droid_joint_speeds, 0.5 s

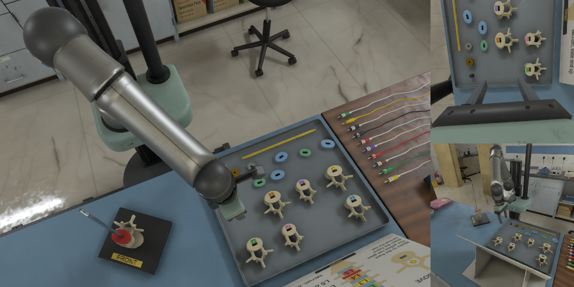R joints 7 27 33 106 -4 48 -68, 500 201 140, -2 20 -98, 100 4 -1, 68. Torso joints 472. Base. Camera 732 114 904, -47 12 -87, 37 92 -7

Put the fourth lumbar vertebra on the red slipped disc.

[-0.30, 0.39, 0.22, -0.35, -0.63, 0.32, -1.02, 0.38, 0.000, 0.000, 0.000, 0.000]
